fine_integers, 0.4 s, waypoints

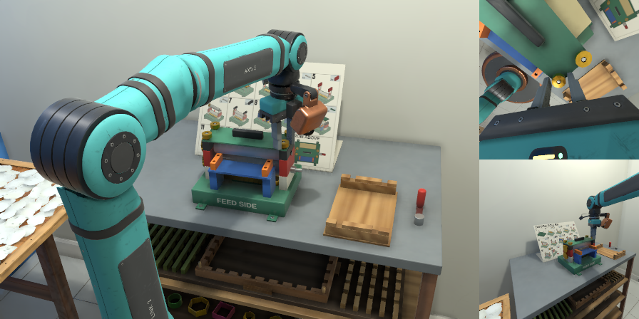R 487 -279 178, 0 1 -100, 60 -80 -1, 32. Base. Camera -545 -185 737, 86 1 -50, -2 -100 -5
48672,-27876,17836,-29729,-9903,-49,3223,0,0,0

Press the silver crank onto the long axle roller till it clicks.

46491,-30948,22405,-28873,-12657,501,3223,1,-1,1
